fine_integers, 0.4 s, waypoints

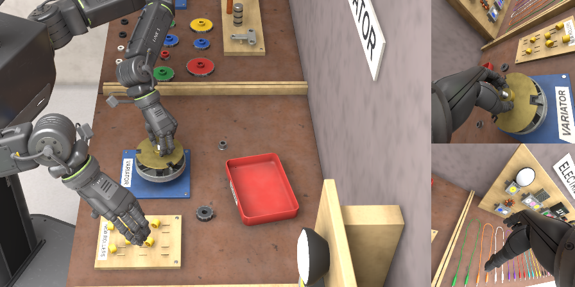R 561 -307 342, 0 0 -100, 100 0 0, 81, tips 13 -10 103, 18 89 104, 3 90 105, -11 90 102, -24 88 86. L 423 105 97, 0 0 -100, -91 43 0, 25, tips 13 -20 104, 21 -57 105, 6 -58 105, -8 -35 48, -18 -35 43. Base. Camera 979 -905 1235, -27 66 -70, 92 39 1
56129,-30710,34160,-22212,-22191,44,8060,1255,-1036,10329,1775,8899,10427,330,8962,10528,-1055,8989,10218,-2367,8784,8576,42265,10461,9724,-16833,26500,16,2491,1253,-1952,10448,2096,-5657,10527,558,-5750,10530,-821,-3460,4762,-1823,-3451,4328,0,0,0

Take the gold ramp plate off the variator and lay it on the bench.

56073,-30773,34169,-22220,-22200,30,8060,1252,-1034,10329,1776,8898,10428,330,8961,10528,-1056,8989,10218,-2367,8783,8577,42367,12852,14316,-16908,26496,-8,1012,1437,-3711,9959,1927,-4714,10252,525,-4887,10232,-824,-3475,4725,-1773,-3382,4382,-35,-14,9
